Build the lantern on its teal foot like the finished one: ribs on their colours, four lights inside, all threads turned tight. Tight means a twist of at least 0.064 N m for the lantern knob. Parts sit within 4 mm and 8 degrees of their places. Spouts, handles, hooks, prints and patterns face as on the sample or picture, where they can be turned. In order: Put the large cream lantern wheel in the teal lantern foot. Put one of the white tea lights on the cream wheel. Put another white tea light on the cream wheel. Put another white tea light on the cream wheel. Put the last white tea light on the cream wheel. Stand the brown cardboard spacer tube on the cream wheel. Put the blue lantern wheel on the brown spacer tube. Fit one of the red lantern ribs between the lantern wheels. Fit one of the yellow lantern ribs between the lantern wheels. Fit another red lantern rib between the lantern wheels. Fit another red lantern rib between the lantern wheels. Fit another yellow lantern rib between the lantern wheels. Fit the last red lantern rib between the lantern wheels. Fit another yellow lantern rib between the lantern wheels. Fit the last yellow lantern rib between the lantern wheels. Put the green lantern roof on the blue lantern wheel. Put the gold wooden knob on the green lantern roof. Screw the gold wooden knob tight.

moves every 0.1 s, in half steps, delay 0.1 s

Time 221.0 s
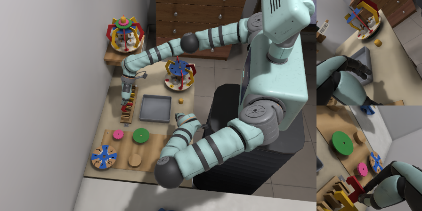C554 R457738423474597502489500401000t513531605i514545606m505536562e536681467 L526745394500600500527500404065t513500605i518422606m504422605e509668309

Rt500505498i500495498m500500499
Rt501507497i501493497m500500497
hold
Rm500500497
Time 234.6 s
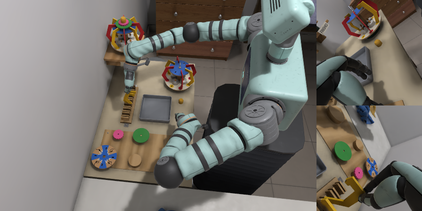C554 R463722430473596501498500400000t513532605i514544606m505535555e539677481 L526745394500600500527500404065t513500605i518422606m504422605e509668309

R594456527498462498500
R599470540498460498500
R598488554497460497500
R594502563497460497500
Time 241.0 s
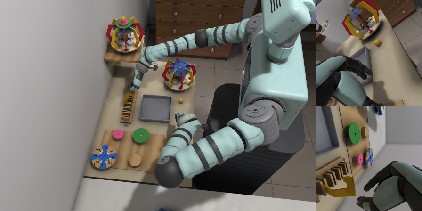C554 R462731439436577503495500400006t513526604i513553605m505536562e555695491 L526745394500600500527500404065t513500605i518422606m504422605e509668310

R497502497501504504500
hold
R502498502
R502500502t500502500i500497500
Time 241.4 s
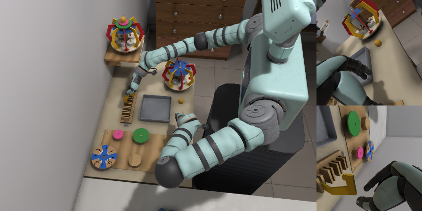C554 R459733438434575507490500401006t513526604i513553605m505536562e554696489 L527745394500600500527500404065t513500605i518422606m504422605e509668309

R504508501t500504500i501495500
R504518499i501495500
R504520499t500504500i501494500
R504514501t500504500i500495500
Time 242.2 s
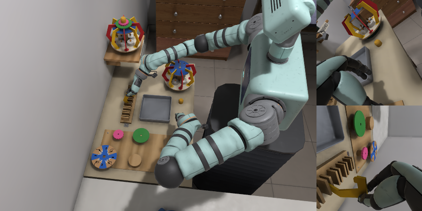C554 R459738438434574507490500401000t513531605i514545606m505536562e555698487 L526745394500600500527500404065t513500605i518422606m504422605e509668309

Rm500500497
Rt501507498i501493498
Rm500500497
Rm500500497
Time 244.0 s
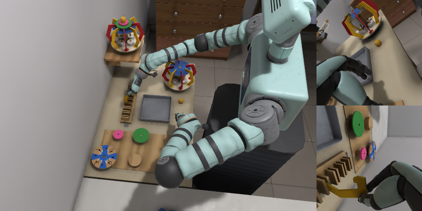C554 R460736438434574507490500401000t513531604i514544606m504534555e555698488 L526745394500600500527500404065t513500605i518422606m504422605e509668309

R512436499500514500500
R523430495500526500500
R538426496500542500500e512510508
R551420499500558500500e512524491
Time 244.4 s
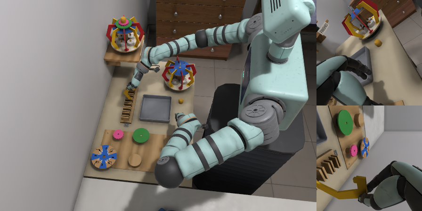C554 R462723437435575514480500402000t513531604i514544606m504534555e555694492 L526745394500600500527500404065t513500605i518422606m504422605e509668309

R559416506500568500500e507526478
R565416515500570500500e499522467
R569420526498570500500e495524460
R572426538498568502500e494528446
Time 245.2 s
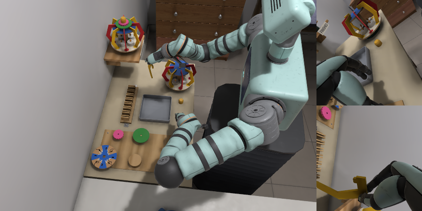C554 R491691451472575560408497461000t513532604i514544606m504534555e557707475 L526745394500600500527500404065t513500605i518422606m504422605e509668309

R576466575502554498500
R575476580502550498500
R573488582504548499500
R572500585504544499500
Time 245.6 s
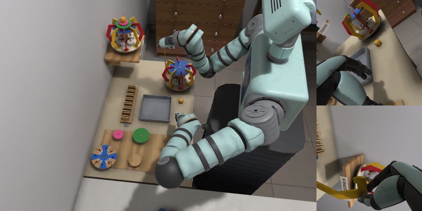C554 R508683467497575566400496500000t513532604i514544606m504534555e561713456 L526745394500600500527500404065t513500605i518422606m504422605e509668310

R570512587502540498500
R568524585502538498500
R565542580502536500500e556532533
R559558573502532500500
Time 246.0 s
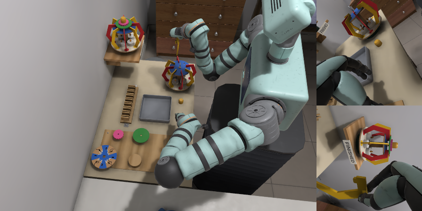C554 R524686486518575564405496531000t513532604i514544606m504534555e568718457 L526745394500600500527500404065t513500605i518422606m504422605e509668310

R552574558502528500500
R544586542502524500500
R533598519500522500500
R523604501500520502500e591514525
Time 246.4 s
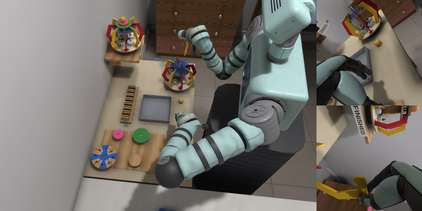C554 R536702499531574559414495551000t513532604i514544606m504534555e587726466 L527745394500600500527500404065t513500605i518422606m504422605e509668309

R513600485500516502500e574508519
R505590478500510502500
R502564481498506500500
R501536487498504500500
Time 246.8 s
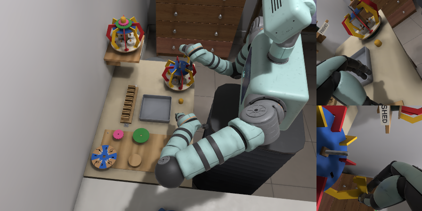C554 R539724497538574556422493562000t513532604i514544606m504534555e604728470 L527745394500600500527500404065t513500605i518422606m504422605e509668310

R500516492
hold
hold
hold
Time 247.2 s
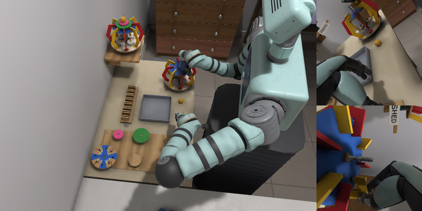C554 R539730495539574555423494563000t513532604i514544606m504534555e606728469 L526745394500600500527500404065t513500605i518422606m504422605e509668310

hold
R502498502
R502500502500498502500
R502500500500496502500
R502500500500496502500
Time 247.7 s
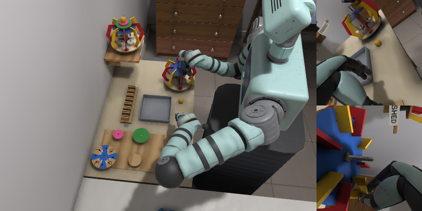C554 R539730495537575555422493562000t513532604i514544606m504534555e606728469 L526745394500600500527500404065t513500605i518422606m504422605e509668310

hold
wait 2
R502498500
R502500500
R502502500
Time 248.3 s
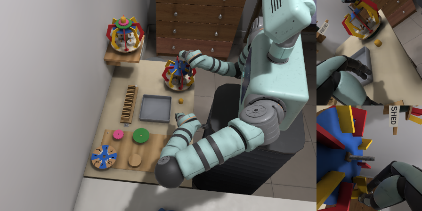C554 R539730495536575556421492561000t513532604i514544606m504534555e607728470 L526745394500600500527500404065t513500605i518422606m504422605e509668310

R502504500
R502506502
R502506502
R500506500
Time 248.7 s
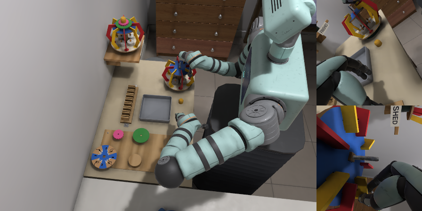C554 R539732495536575556421492561000t512532604i514544606m504534555e608728470 L527745394500600500527500404065t513500605i518422606m504422605e509668310

R500504500
R502502502
hold
hold
Rt501505499i501495499m500500499
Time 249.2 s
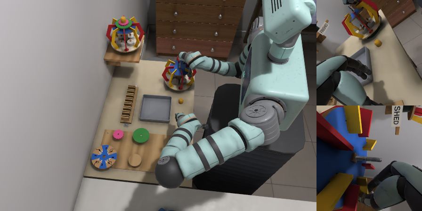C554 R539733495536575556421492561000t512532604i514544606m504534555e608728471 L527745394500600500527500404065t513500605i518422606m504422605e509668310

R502498502t500502500i500498500
Rt500499500i500500499m500500501
Rt500499500i500501500m500500501
R502498500t501498500i500502500
R502496500t501498499i500503500
R502492500t500494500i499507500m500500501
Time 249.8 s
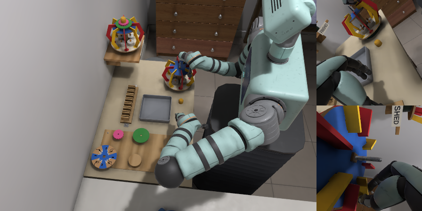C554 R539733495536575556421493561000t512530605i514545606m504535556e608728471 L526745394500600500527500404065t513500605i518422606m504422605e509668310

R502486500t500495500i499507500m501500502
R502478500t500497500m501502504
R502474500t501500500m500501504
R502476500m500500502e488500503
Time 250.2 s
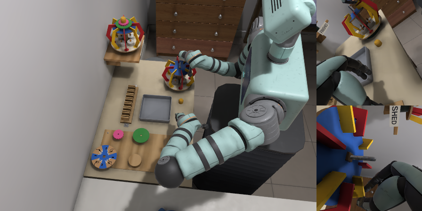C554 R539730495536575556421493561006t512525604i513552605m505535558e607728470 L527745394500600500527500404065t513500605i518422606m504422605e509668310

R502482502m500500502e491498504
hold
R502496500
Rm500501501
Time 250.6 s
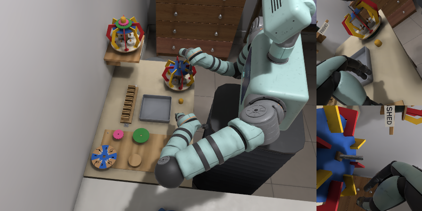C554 R539727496536575556421493561006t513526604i513553606m505535561e605728470 L526745394500600500527500404065t513500605i518422606m504422605e509668310

Rm500501501
hold
Rt500494502i499509501m500501505
Rt499475501i499529498m499510520
Rt499458494i500545490m498539534
Rt499454486i502542487m498566525
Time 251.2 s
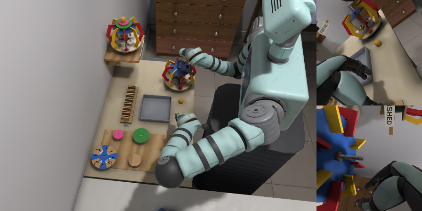C554 R539727495536575556421493561020t512518606i512563606m505538569e605728470 L526745394500600500527500404065t513500605i518422606m504422605e509668310

Rt500465483i503530486m499564507
Rt500482488i503515490
Rt501493494i504507495
Rt501498497
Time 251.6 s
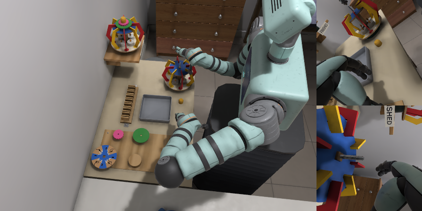C554 R539727495536575556421493561081t512471592i515607592m503607593e605728470 L526745394500600500527500404065t513500605i518422606m504422605e509668310

R500496498t501502501i502498502m501497502 L500496498
R495494487498496502500t500508506i500491507m501490507 L490494490500494500500
R485492470495490503500t500511509i500488509m500488509 L474490477500488500500
R472490445491482504500t500506506i500499500m500501500 L452488457500480500500
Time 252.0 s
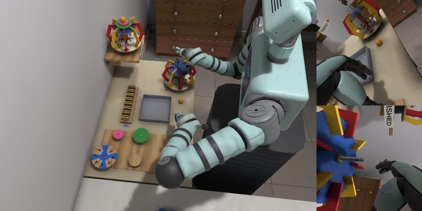C554 R538726494535575556421492560081t513472592i518607592m504607594e605728469 L525745393500600500529500404065t513500605i518422606m504422605e509668308

R461490423487476507500t500502501i500499500m500501499 L430488442500470500500e522464450
R454492410485474507500t500497497i500496502m500496502 L416494432500466500500e526464449
R450498404483472508500t500499499i500497503m500495504 L411498429500464502500e527468453
R448504405481470506500i500498502m500495503e467498479 L411502429498464502500e526476461
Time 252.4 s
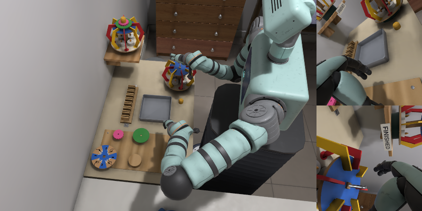C554 R529725479523581554412494547081t513477596i518601596m504603597e599729463 L511743381501600500547500412065t513500605i518422606m504422605e514661298

R449506407481470506500t500501501i500498502e466496483 L411502429498464500500
R449508407480470504500t500502502m500499501e466494483 L416504433500464500500
R449510407480470504500t500503502e464492483 L423504437500468502500
R449512407480470502500t500503501i500497501m500499501e463490488 L443502453498476502500
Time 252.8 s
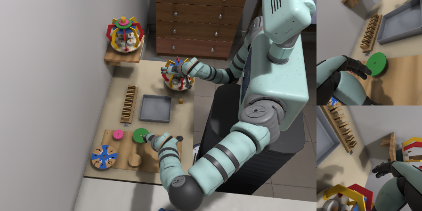C554 R517727457509588546404495527081t513478597i518598599m504598600e592728458 L491744366501600500570500428065t513500605i518422606m504422605e519656291

R449516407480470502500t500501500i500499500m500499500e459488493 L463500471498484500500
R447518407480470500500t500501501e455486500 L483496487
R447520409480468500500t501500501i500501500e441478519 L498496498
R449520409479468498500t500501501i500501500m500501500e427466541 L502496502500498502500
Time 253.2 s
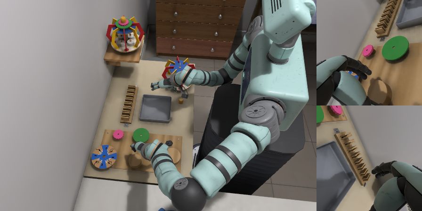C554 R504731436499594534400497506081t513481598i518596600m504597601e582725456 L481745358501600500578500438065t513500605i518422606m504422605e520655289

R450524411479470498500e414454547
R448528411479470496500t499500500e412444540
R449532415480470494500e425448514 L502498502
R449536417480470494500e440456489
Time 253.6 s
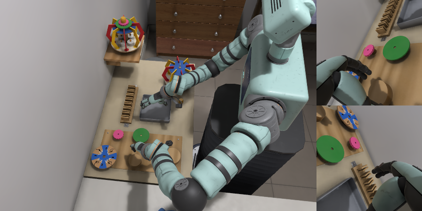C554 R493737415495598520402498483081t513481599i518597600m504598601e565716463 L481745358500600500579500439065t513500605i518422606m504422605e520655289

R451542417480470494500e449462474
R455548424480472494500
R462552437482474494500
R473542459487480495500
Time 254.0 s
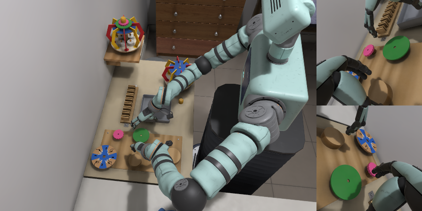C554 R482747396497600507408500462081t513481599i518597600m504598601e553707458 L481745358500600500579500438065t513500605i518422606m504422605e520655289

R485528479491488498500e480478482
R494514491
hold
R502496502498500500500
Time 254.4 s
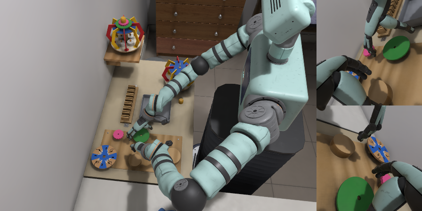C554 R477755389500600501412500452081t512481599i518597600m504598601e549703453 L481745358500600500579500438065t513500605i518422606m504422605e520655289

hold
R502498502t500504501i500496502m500497502
R501506504t500506503i500494503m500494503
R503512503i500495503m500494503
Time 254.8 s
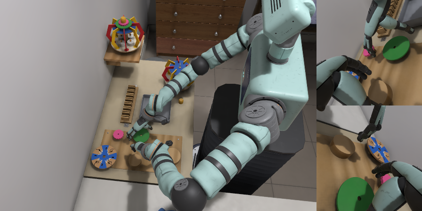C554 R477755389500600500412500452081t512482599i518597600m504598601e549703453 L481745358500600500579500438065t513500605i518422606m504422605e520655289

R503512503i500496503m500494503
R502510502t500505502i500496502m500495502
R502510502t500506502i500495502m500495501
R502506502i500495502m500495501e494492501
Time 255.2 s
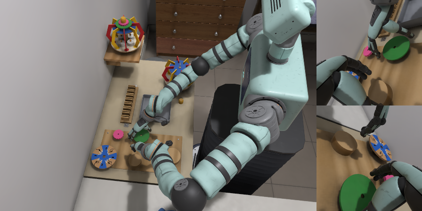C554 R477758389500600500412500452081t512487602i518591604m504590605e550703452 L481745358500600500579500438065t513500605i518422606m504422605e520655289

R502502502i500497501m500495500
Ri500497501m500495500
Rt500502501i500497501m500496500
Ri500502500m500495500
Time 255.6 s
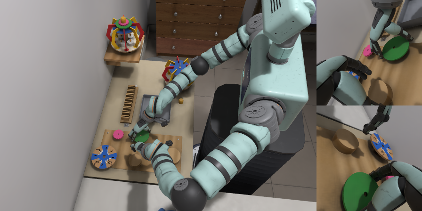C554 R477759389500600500412500452081t512491604i517586605m504584605e549702452 L481745358500600500579500438065t513500605i518422606m504422605e520655289

Rt500504501m499500500
Rt500508502i500499500m500499500
R503498503
hold
R505498503
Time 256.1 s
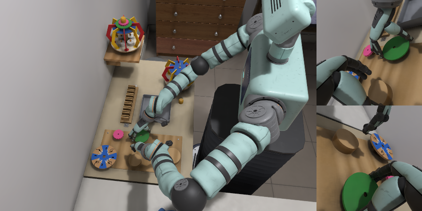C554 R477759389500600500412500452080t512492604i517585605m503583605e549702453 L481745358500600500579500438065t513500605i518422606m504422605e520655289

hold
hold
hold
R503486503
R506472509
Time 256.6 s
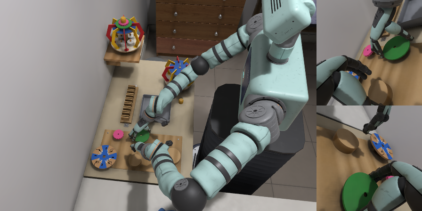C554 R478759390500600500412500452080t512492604i517585605m503583605e549703453 L481745358500600500579500438065t513500605i518422606m504422605e520655289

R515448523
R525430540
R536424560
R543426576e517500586
